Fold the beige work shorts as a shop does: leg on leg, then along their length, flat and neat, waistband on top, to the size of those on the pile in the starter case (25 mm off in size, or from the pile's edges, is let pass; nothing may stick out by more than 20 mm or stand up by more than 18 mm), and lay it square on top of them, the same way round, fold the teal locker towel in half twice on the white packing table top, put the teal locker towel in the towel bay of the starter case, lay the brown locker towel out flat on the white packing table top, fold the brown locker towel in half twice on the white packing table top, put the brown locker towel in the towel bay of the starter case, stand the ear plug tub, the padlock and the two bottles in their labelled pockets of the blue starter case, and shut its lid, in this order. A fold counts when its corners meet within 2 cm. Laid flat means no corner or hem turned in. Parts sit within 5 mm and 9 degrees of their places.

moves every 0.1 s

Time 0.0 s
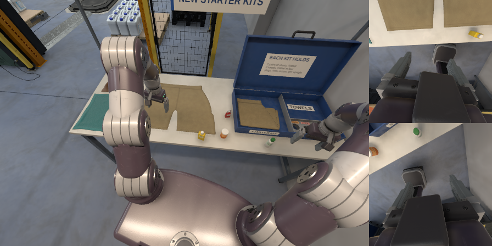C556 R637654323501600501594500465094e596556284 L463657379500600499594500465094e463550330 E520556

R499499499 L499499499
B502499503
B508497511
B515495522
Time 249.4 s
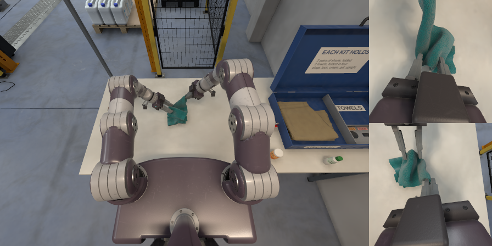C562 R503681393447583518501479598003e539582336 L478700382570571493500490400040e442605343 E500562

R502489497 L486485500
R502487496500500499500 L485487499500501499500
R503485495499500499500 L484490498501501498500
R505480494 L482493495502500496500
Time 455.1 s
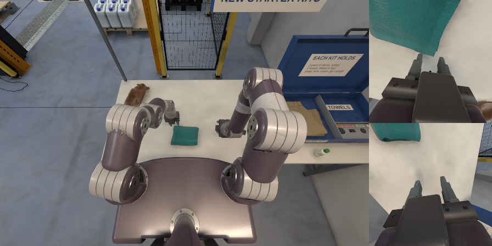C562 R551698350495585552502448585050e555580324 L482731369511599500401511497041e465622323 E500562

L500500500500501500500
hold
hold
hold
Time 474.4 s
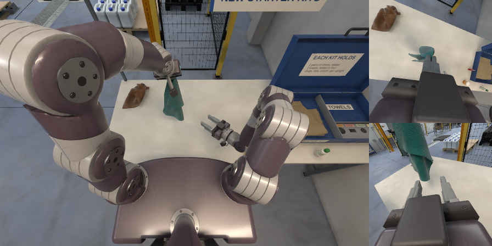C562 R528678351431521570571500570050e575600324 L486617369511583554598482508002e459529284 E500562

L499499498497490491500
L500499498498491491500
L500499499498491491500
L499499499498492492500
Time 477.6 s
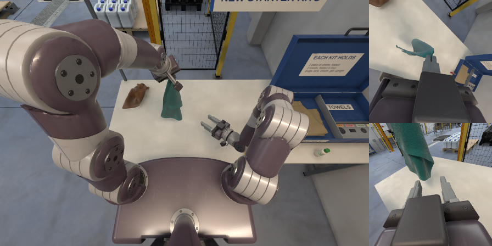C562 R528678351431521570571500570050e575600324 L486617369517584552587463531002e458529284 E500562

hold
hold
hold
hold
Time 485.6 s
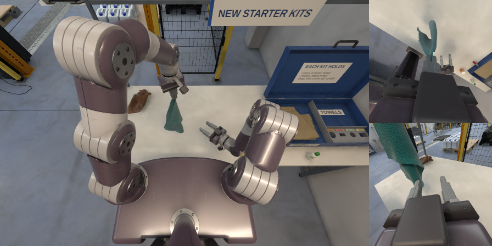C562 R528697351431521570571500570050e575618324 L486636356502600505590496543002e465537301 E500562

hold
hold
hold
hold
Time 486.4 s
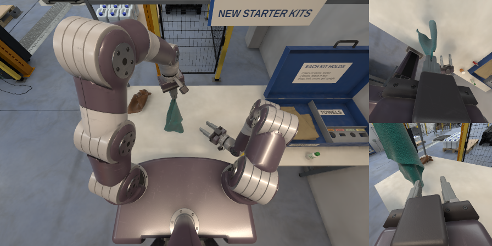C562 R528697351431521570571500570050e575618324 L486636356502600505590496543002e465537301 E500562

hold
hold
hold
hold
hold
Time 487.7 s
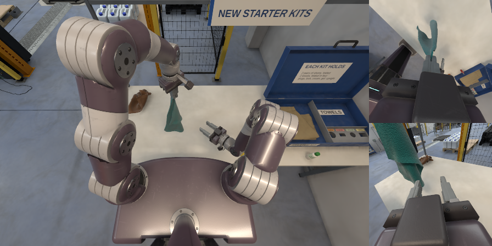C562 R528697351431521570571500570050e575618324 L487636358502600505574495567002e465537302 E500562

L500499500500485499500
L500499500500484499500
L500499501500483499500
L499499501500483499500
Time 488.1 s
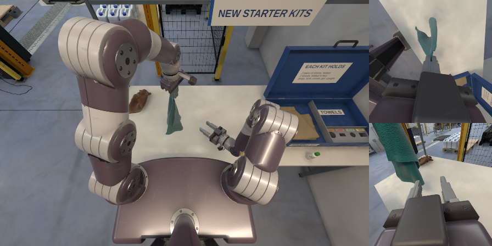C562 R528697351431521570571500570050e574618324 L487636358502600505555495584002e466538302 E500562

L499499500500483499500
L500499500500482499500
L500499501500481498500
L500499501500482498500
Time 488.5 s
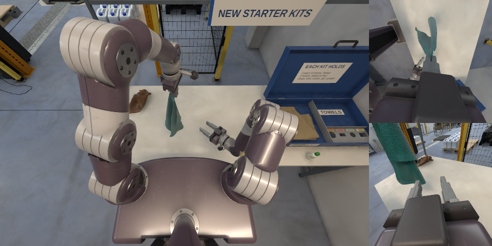C562 R528697351431521570571500570050e574618324 L487636359502600505533494594002e466538303 E500562

L500499501500482499500
L500499501500481499500
L500499501500481499500
L500499501500482499500
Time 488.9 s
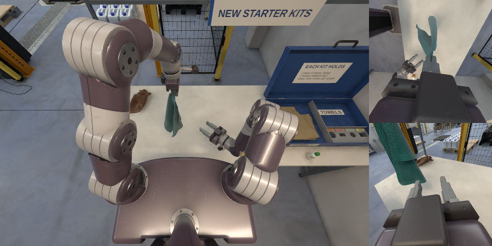C562 R528697351431521570571500570050e574618323 L488636360502600506502494600002e466538303 E500562

L500499500500482498500
L500499500500482498500
L499499501500482499500
L499499501500483499500
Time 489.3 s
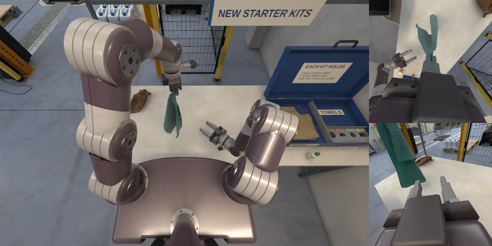C562 R528697351431521570571500570050e575618324 L488636361502600506475495597002e466539304 E500562

L500499501500483499500
L500499500500484499500
L500499500500485499500
L500499500500485499500
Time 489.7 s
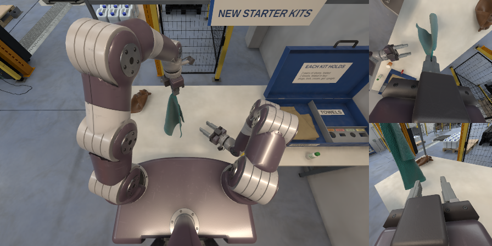C562 R528697351431521570571500570050e574618323 L489636362502600506452496588002e466539304 E500562

L500499500500486499500
L499499500500487499500
L499499500500488499500
L499499500500490499500
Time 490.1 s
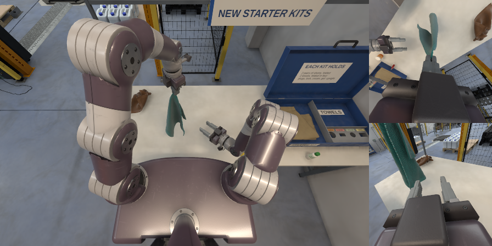C562 R528697351431521570571500570050e574618323 L489636362502600506436497577002e466539304 E500562

L500499500500491499500
L500499500500492499500
L499499499500495499500
hold
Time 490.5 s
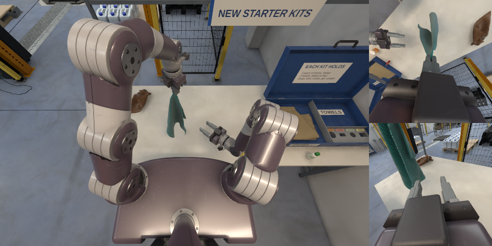C562 R528697351431521570571500570050e574618323 L489636363503600506429498571002e466540305 E500562

hold
L499499499
hold
hold
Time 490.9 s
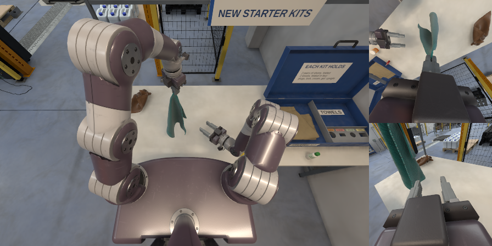C562 R528697351431521570571500570050e574618323 L489636363503600506429498571002e466540305 E500562

hold
hold
hold
hold
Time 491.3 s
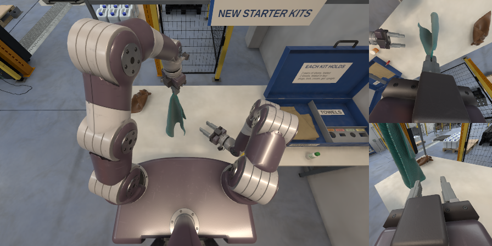C562 R528697351431521570571500570050e574618323 L489636363503600506429498571002e466540305 E500562

hold
hold
hold
hold
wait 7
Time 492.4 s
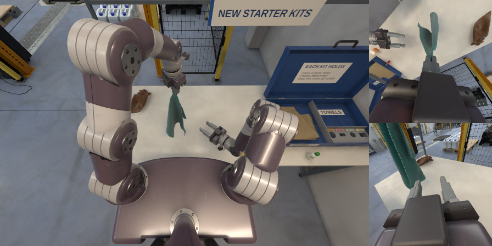C562 R528697351431521570571500570050e574618323 L489636363503600506429498571002e466540305 E500562

hold
hold
hold
hold
hold
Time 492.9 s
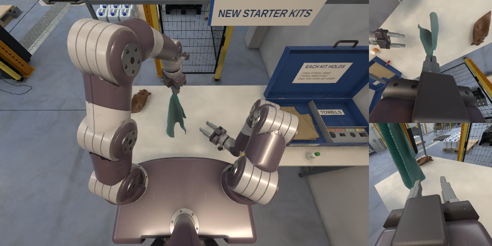C562 R528697351431521570571500570050e574618323 L489636363503600506429498571002e466540305 E500562

R494496499500499500500
R489492499500499500496
R486490500
R483488500500499499496
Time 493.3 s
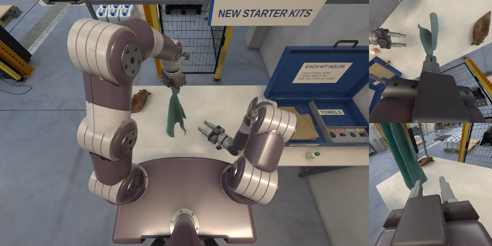C562 R524694351431521569571500571046e570616325 L489636363503600506429497571002e466540305 E500562

R481487499
R480486499500499500497
R480486499500499500500
R480486499500499500497
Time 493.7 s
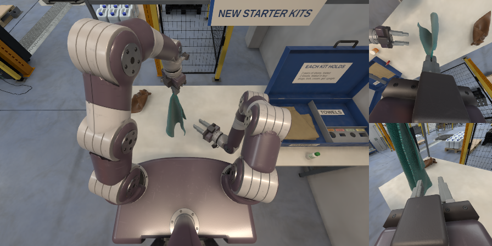C562 R516689351430522568570500572039e561610328 L489636363503600506429498571002e467540305 E500562

R481487500500499500500
R482488499
R485489499500499500500
R488491499500499500500
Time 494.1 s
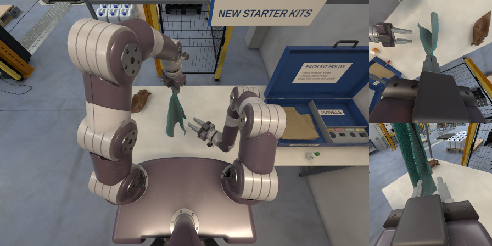C562 R508684352429522567569500573036e551605330 L489636363503600506429498571002e467540305 E500562

R493495499
hold
hold
hold
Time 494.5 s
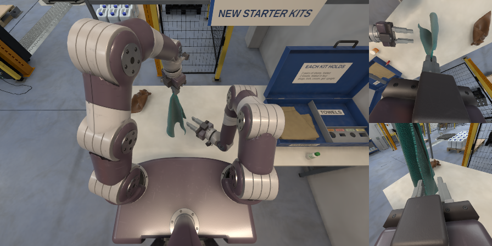C562 R506683352429522567568500573036e549603330 L489636363503600506429498571002e467540305 E500562

hold
R499501502500500500494
R498503505500500500489
R497504507
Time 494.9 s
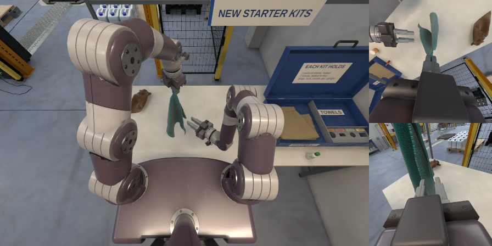C562 R506683353429522567568500573025e549604330 L489636363503600506429498571002e467540305 E500562

R495504508
R493504508
R493503508
R492502507
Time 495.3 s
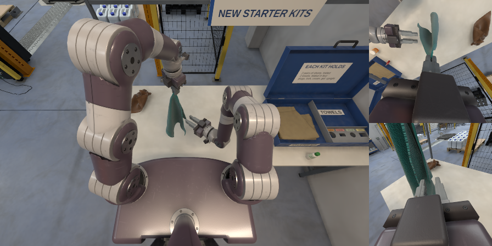C562 R504685357429522567568500573025e545605331 L489636363503600506429498571002e467540305 E500562

R490502506
R491501505
R493500503
R496500501
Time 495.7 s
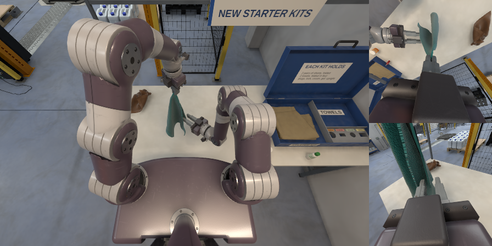C562 R500686360429522567568500573025e541606331 L489636363503600506429498571002e467539305 E500562

hold
R500499499
R500499499500500500488
hold
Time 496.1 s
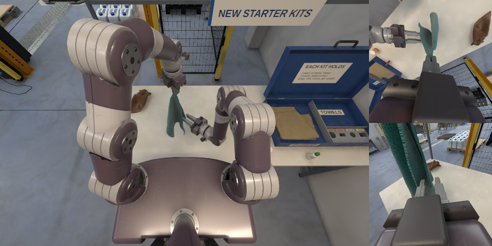C562 R500686360429522567568500573013e541606331 L489636363503600506429498571002e467539305 E500562

hold
hold
R500499498500500500487
hold
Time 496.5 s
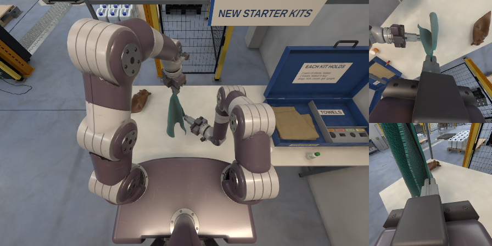C562 R500686360429522567568500573003e541606331 L489636363503600506429498571002e467540305 E500562

R499499499
hold
hold
R500499499
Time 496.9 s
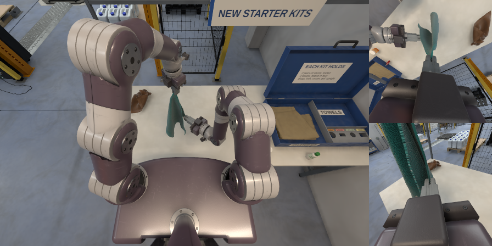C562 R499686360429522567568500573003e540606331 L489636363503600506429498571002e467540305 E500562

hold
hold
hold
R503498498501499497500 L499499498501507501500
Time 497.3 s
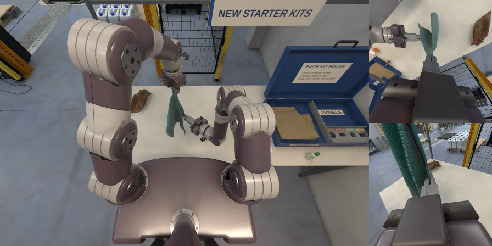C562 R500686360429523566568500573003e541606331 L489636363503600506430497572002e467539305 E500562

R505497498501499494500 L498499498501514501500
R506497498501499494500 L498498498501516501500
R506496498501499494500 L498498498501516501500
R506496498501499494500 L498499499501517502500
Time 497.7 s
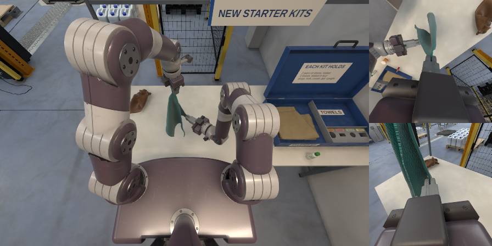C562 R503685360430528566567492574003e543601331 L488636362503600507450495586002e466539304 E500562

R506496498501499494500 L498499499501517502500
R506496498501499494500 L498499498501517501500
R505496498502499494500 L498498498501517501500
R505496498501498494500 L497498498501517501500
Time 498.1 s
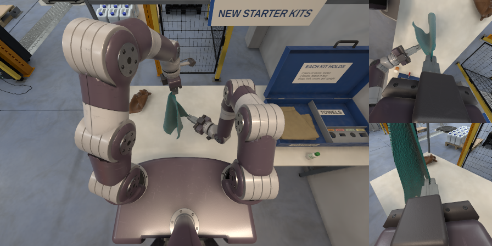C562 R505684359432534565565485575003e545597330 L488636362503600508474493596002e466539303 E500562

R506496498501498494500 L497499498501517502500
R506496499501499494500 L498499498501517502500
R505496498501499494500 L498499498501517502500
R505495498501499494500 L497499498501516501500
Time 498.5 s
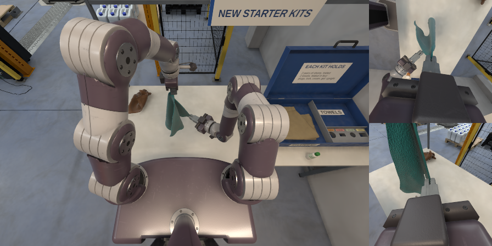C562 R508682359434539564562479576002e546592330 L486636362503600509500491600002e465538303 E500562

R505495498501499495500 L497499498501516501500
R504495499500499495500 L497499498501517502500
R504495499500499495500 L497499498501517502500
R504495498500498494500 L497499498501517502500
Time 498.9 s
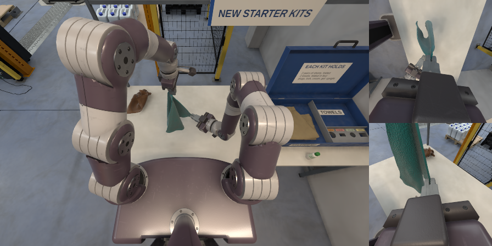C562 R510680358436544563559474577002e548587329 L485636362503600509525490596002e465538302 E500562

R504495498501498494500 L498499498501517502500
R504495498501499495500 L498499498501516501500
R505495498501500495500 L497499498501516501500
R504495499501500494500 L496499498501517502500
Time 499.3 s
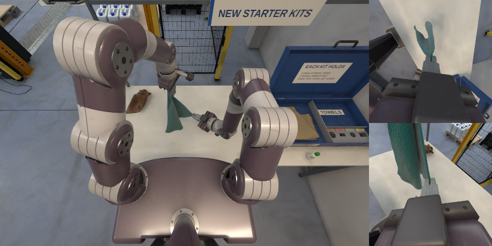C562 R512678358439548563555469577002e548583327 L484636362504599510549490587002e464538302 E500562

R504495498500499493500 L497499498501517502500
R504494498500499493500 L497499498501517502500
R504494498501500493500 L497499498501516502500
R504494499501500493500 L497499498501516502500
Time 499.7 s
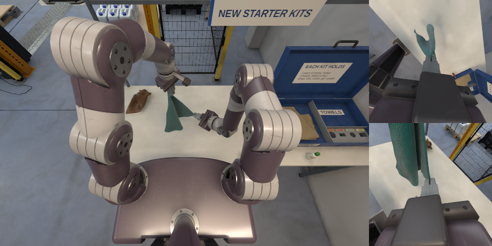C562 R514676358444554563551463577002e547577325 L483636361503599510569490571002e464537302 E500562

R504494499501500493500 L496499498501517502500
R503494499501500493500 L496499498501517502500
R503494498501500493500 L497499497501517502500
R504494498501500492500 L497499497501517502500
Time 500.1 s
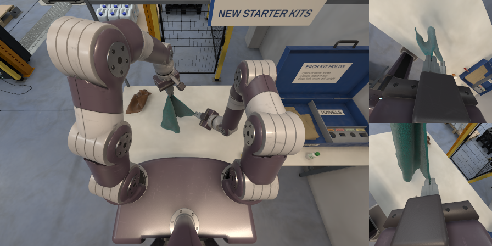C562 R516674358450559564547457577002e545572322 L482636361503599511586492551002e463537301 E500562

R504494499501500492500 L497500498501516502500
R504493499501500492500 L496500498502516502500
R503494498501501492500 L496500497502517502500
R503493499501501492500 L496499497501517502500
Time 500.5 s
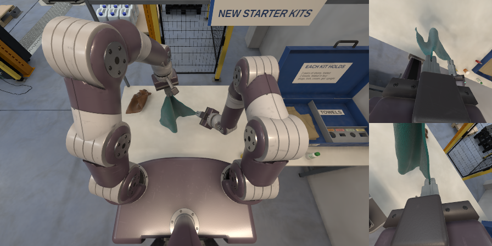C562 R518671358458564565542450576002e543566319 L480636360504599512596493528002e462536300 E500562

R503493499500501491500 L496499498501517502500
R504493498500501491500 L496500498501516502500
R503493498500500491500 L496500497501516503500
R503493499500501491500 L497500497501517503500
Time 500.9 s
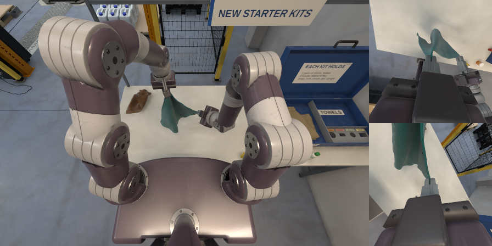C562 R519669357467569565536445576002e539561315 L479636360503599512600496503002e462536300 E500562

R503493499500501491500 L497500497501517502500
R503493499500501491500 L496500498501517502500
R503492499500501491500 L496499498501516502500
R503492499500501491500 L496500497502516503500
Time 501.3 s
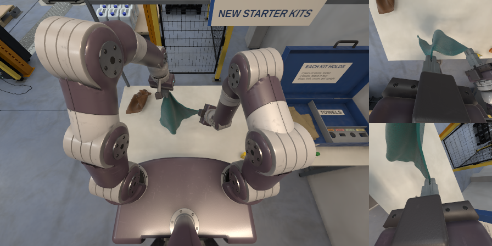C562 R521666357478573565530441575002e536556311 L477636359504599513597499477002e461536299 E500562

R503493499499501492500 L496500497502515503500
R502496498499501495500 L498500498501510501500
R500497499 L499499499
hold
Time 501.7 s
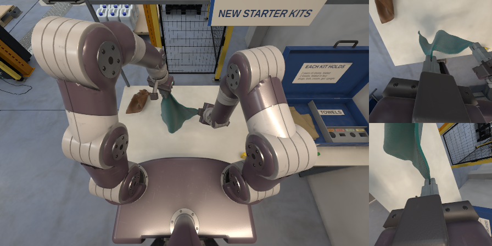C562 R521664357483575564527441576002e534553308 L477637359504599514594501466002e460536299 E500562

hold
hold
L500499498
L500499498500501500500
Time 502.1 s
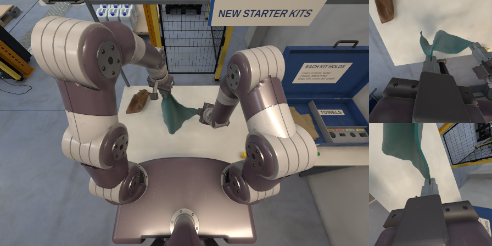C562 R521664357483575564527441576002e534553308 L477637359504599514594501466002e460535299 E500562

R501497498498499498500 L499501498500506501500
R502494498495498497500 L497503498500512502500
R503493498494498496500 L496504497501514502500
R503493499494498496500 L496505497501514502500
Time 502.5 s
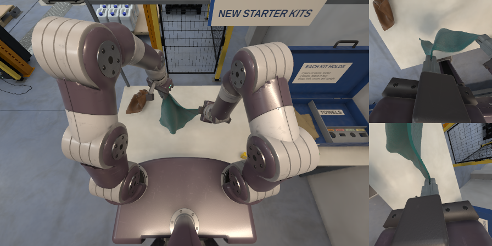C562 R522662357485580559523445580002e535550306 L475639359504599514587503450002e460536299 E500562

R502492498494498496500 L497504498501515503500
R502492498493498496500 L497504497501515503500
R503493498493498496500 L497504497501514502500
R503493499493498497500 L497504497500514502500
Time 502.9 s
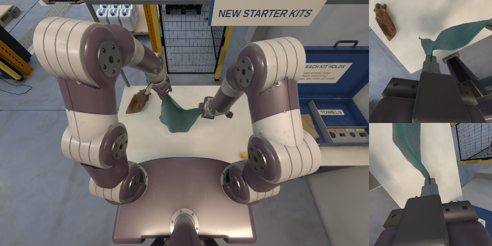C562 R523659357488586550517452586002e536546303 L474641358504599514574507433002e460536300 E500562

R502493499494498497500 L496504497500514503500
R502493498494498497500 L496505498501515503500
R502493498493498497500 L497504498501515502500
R503493498493497497500 L497504497501514502500
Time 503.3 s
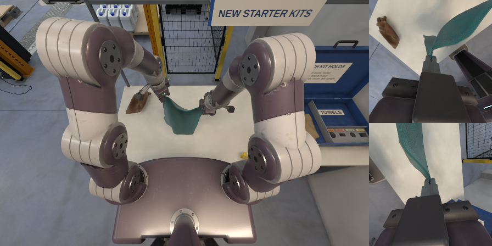C562 R524656356490591541513460591002e537543301 L472643357503599514557510418002e460537301 E500562

R503493498493497497500 L496504497501514502500
R503492499493498497500 L496504498501514502500
R503493499493498497500 L497504498500514503500
R502493498493498498500 L497504497500514503500
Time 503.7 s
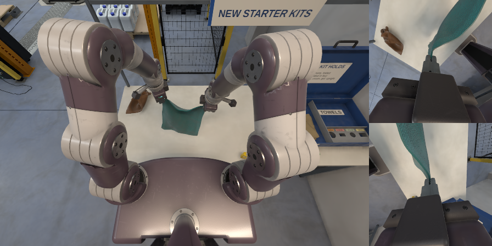C562 R526653356493595531508469595002e537541301 L471645357503599514538512408002e459537302 E500562

R502493498494497498500 L497504497501515502500
R503493498494497497500 L497504497501515502500
R503493498493498497500 L496504497500514502500
R502492498493498498500 L496505497500514502500
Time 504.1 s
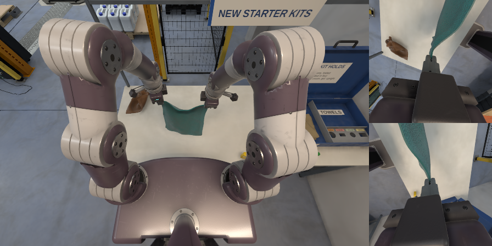C562 R527650356496598521503479598002e538540301 L469648356503599514516513402002e459538303 E500562

R502493499493497498500 L497505498501514503500
R502493499493498498500 L497504498501513503500
R502496498496499499500 L498502498500508501500
L499500498500503500500
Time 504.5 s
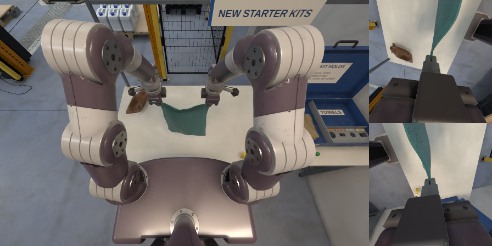C562 R527649355497599514500486599002e538540301 L468649356503599514501514401002e459539303 E500562

hold
hold
R500499499
hold
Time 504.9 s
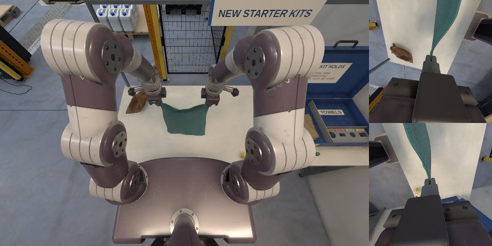C562 R527649356497599514500486599002e538540302 L468649356503599514501514401002e459539304 E500562

hold
hold
hold
hold
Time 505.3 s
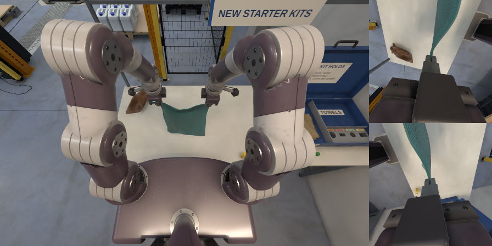C562 R527649356497599514500486599002e538540302 L468649356503599514501514401002e459539304 E500562

hold
hold
hold
hold
